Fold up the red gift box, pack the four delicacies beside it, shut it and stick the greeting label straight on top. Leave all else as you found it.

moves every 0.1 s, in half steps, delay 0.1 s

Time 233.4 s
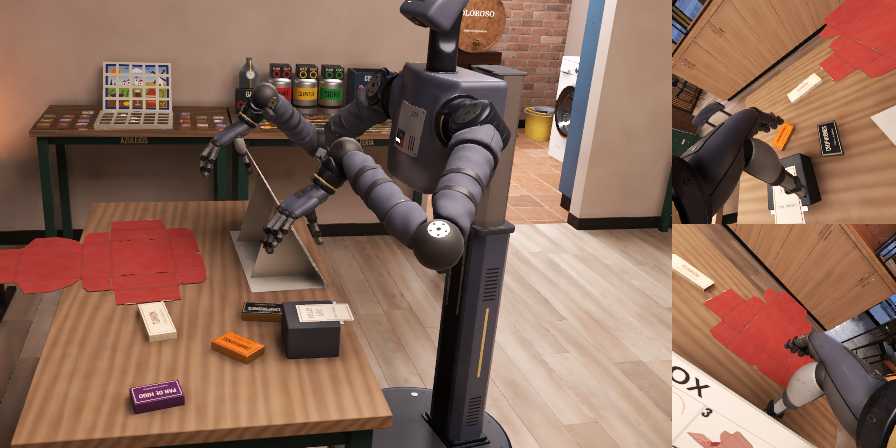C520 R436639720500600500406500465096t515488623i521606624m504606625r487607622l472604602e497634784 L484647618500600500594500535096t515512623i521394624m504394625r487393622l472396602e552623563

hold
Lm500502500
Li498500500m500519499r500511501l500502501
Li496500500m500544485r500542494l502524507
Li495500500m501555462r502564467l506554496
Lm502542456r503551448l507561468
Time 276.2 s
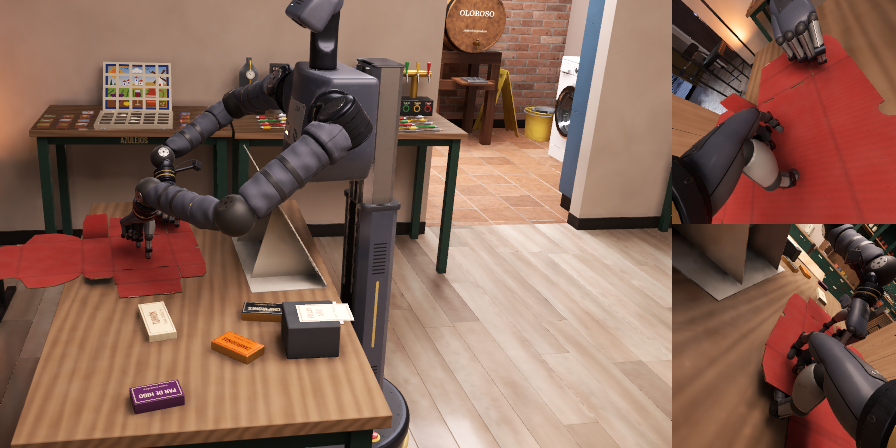C520 R393694757506598483532482407030t516516607i516578608m506544575r490540566l479539560e428618837 L381693709500600499554500416043t512490623i515409624m506456574r490460566l479461559e450639634

R505466479477500492500
R507462476477500492500 Li499498501
R507464471479500491500 Lt501496501
R508468464482500492500e496502497
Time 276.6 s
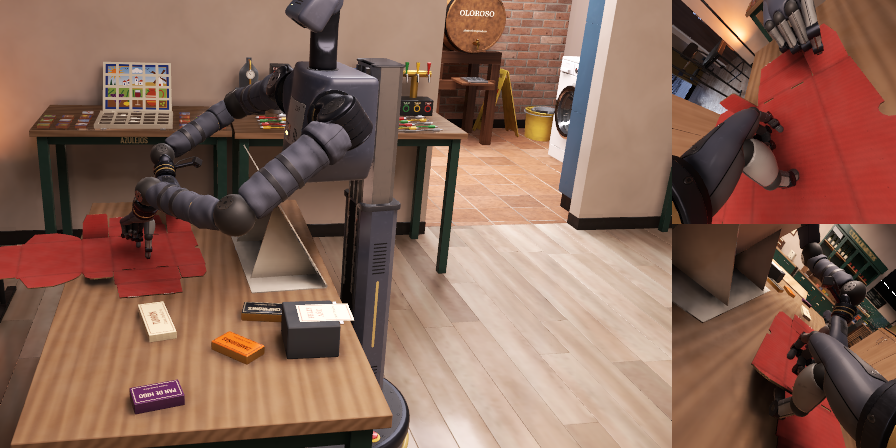C520 R395686751511594467530465411030t516516607i516578608m506544575r490540566l479539560e429618838 L381693709500600499554500416043t512490623i515410624m506456574r490460566l479461559e450639634

R510476460486500494500e492504493 Li500499500
R511484458489500497500 Lt501497500
R513492452492500498500
R513508452499500498500 Lt501498500
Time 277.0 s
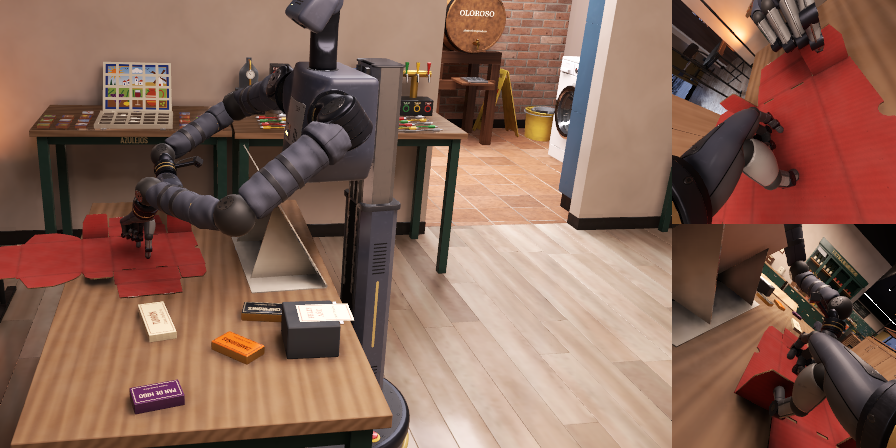C520 R398681741514590459529456415030t516516607i516578608m506544575r490540566l479539560e428620836 L381693709500600500554500416043t512491623i515410624m506456574r490460566l479461559e450639634

R512528455505500502500 Li501500500
R510540463512500505500t500501500
R506546474517500507500t499501500
R502540483519500506500 Lt501498501
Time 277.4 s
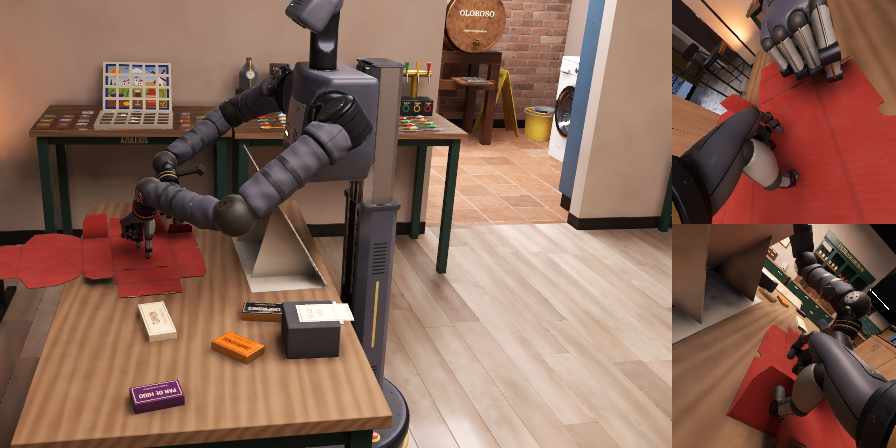C520 R401689734511593466530464412029t516517607i516578608m506544575r490540566l479539560e425624831 L381693709500600500554500416043t512491623i515410624m506456574r490460566l479461559e450639634

R501534488516500505500 Li500501500
R497522495
R497510499503500501500t500499500 Lt501499500
R498504501
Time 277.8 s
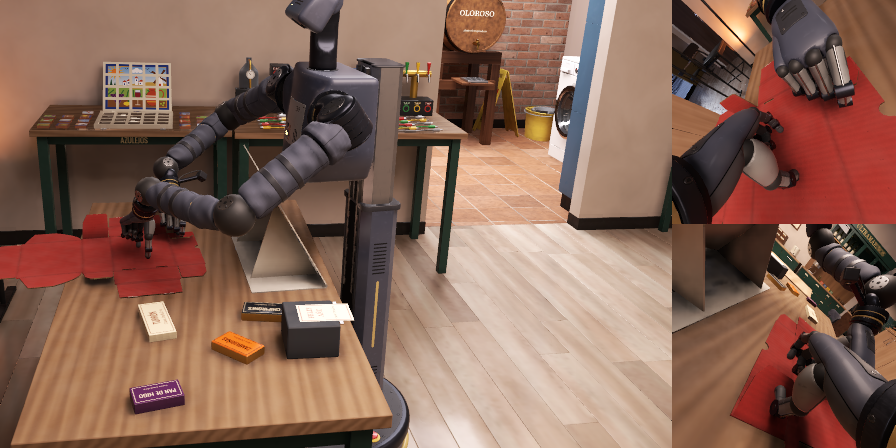C520 R401693732509596473531472409029t515517607i516578608m506544575r490540566l479539560e423626829 L381693709500600499554500416043t512491623i515410624m506456574r490460566l479461559e450639634

Rt501499500
Rt501499500
Li501501501
Rt501499500
Li500502500
Lt500499501i500502500
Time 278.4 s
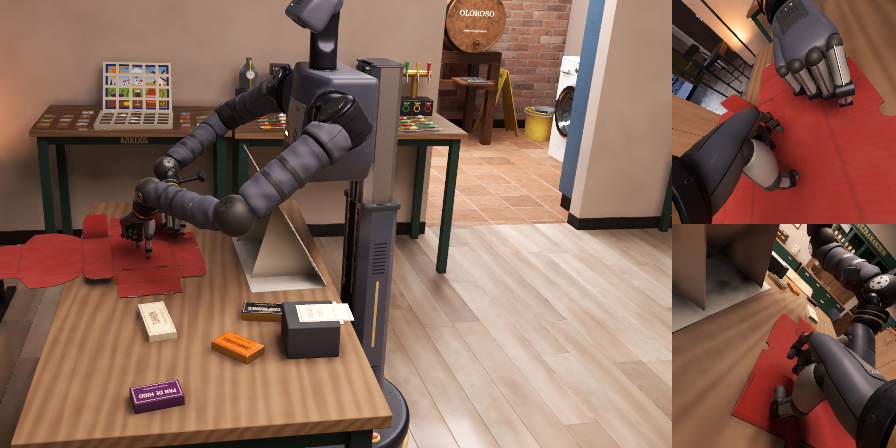C520 R401693733509596474531472409030t516516607i516578608m506544575r490540566l479539560e423626829 L381693709499600500554500416044t512491623i515410624m506456574r490460566l479461559e450640634

hold
Lt501499501
hold
Lt501499501
hold
Rt500499500
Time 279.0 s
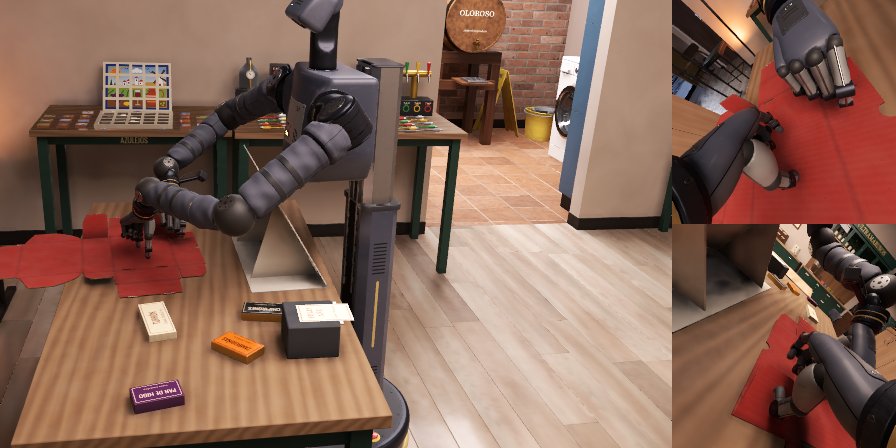C520 R401693733509596474531472409030t516516607i516578608m506544575r490540566l479539560e423626829 L381693709500600499554500416044t512492624i515411624m506456574r490460566l479461559e450639635

Lt501500501i501502501
hold
R499502498
Lt500501500
hold
Li501501500
Lt500501500
R497496504497500499500 Lt500502500
R492472515491500496500t500500499
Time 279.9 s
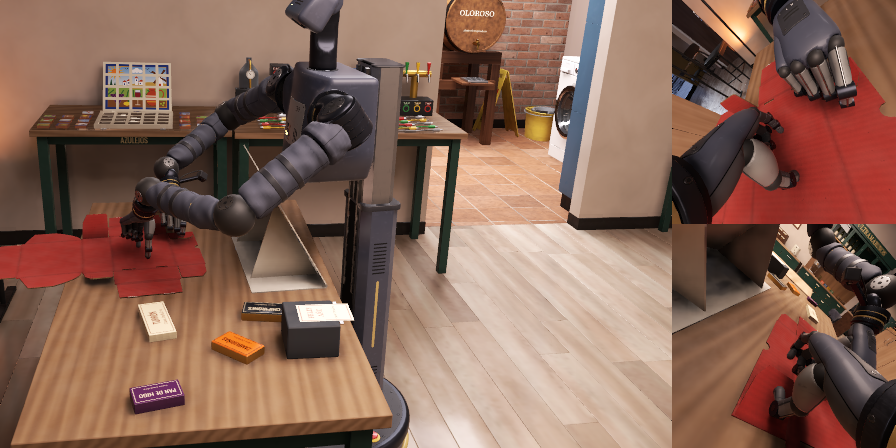C520 R401693733509596473531472409030t516515607i516578608m506544575r490540566l479539560e423625829 L381693709499600500555500416044t512492623i515411624m506456574r490460566l479461559e450639634

R487452530486500494500e512470527 Li501501500
R481452544
R477460551
R473470555505502502500t500499500
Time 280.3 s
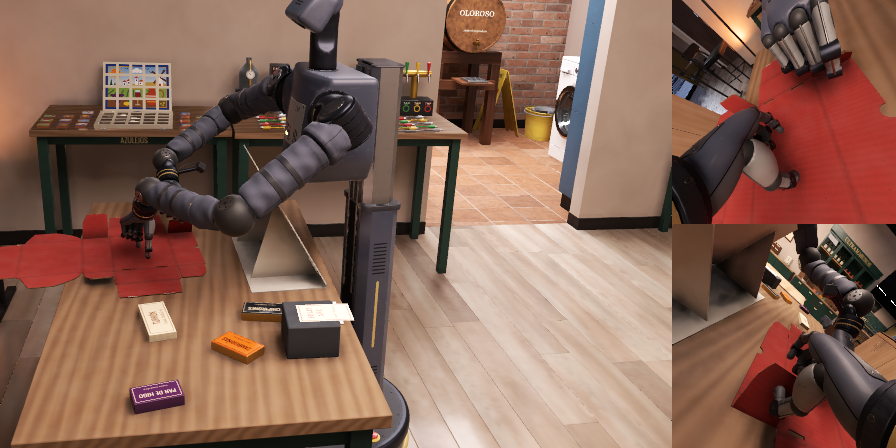C520 R399684740511594467531465412030t516516607i516578608m506544575r490540566l479539560e427618836 L381693709499600500555500416044t512492623i515411624m506456574r490460566l479461559e450640634

R461476555513506502500t500499500
R437478548514514504500t500499500
R415486544512522505500t500501500
R403504548514528504500
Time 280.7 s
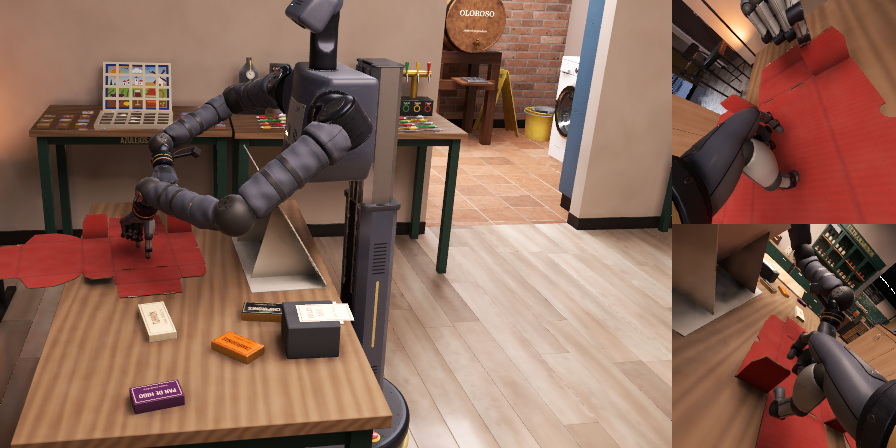C520 R388678752506596473524473407030t516516607i516578608m506544575r490540566l479539560e428613838 L381693709499600500555500416044t512492623i515411624m506456574r490460566l479461559e450640634

R401524556514532501500
R404546563515532499500
R411558566517532498500t500499500e481514481
R413562567518532499500
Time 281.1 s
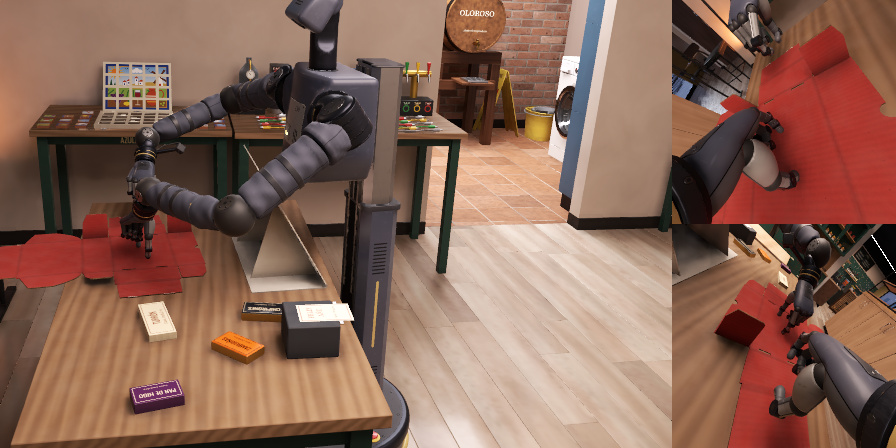C520 R367685765501599483502483401029t516517607i516578608m506544575r490540566l479539560e424615835 L381693709499600500555500416044t512492623i515411624m506456574r490460566l479461559e450640634

R422554558516528500500
R455532531509516500500
hold
hold
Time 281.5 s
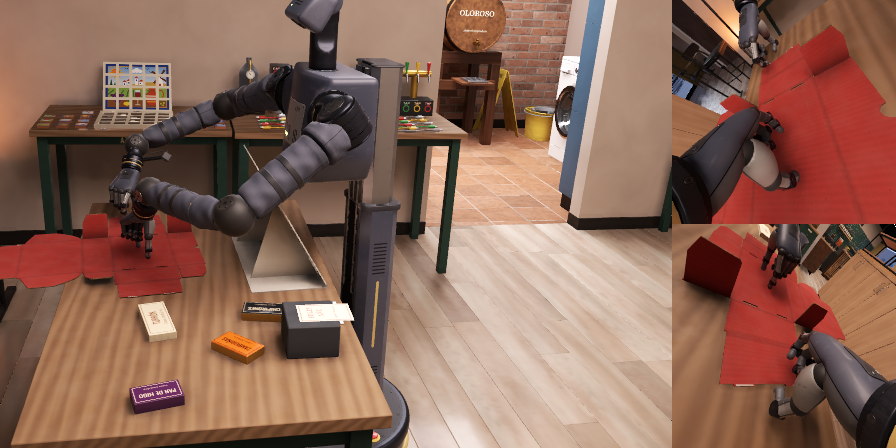C520 R355694775500600491486491401030t516516607i516578608m506544575r490540566l479539560e422618832 L381693709500600500555500416044t512493623i515411624m506456574r490460566l479461559e450640634

Lt500502501i500500501
R497506499
R499514498500502500500
R501520497 L503530494
